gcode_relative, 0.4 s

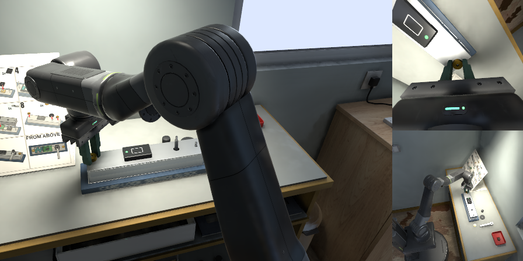R 563 288 88, 0 0 -100, -77 64 0, 24. Base. Camera -51 255 587, 76 -29 -58, -31 -95 7

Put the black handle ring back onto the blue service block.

G91 G1 X0.0 Y0.0 Z0.0 A0.0 B0.0 C0.0 S33.6
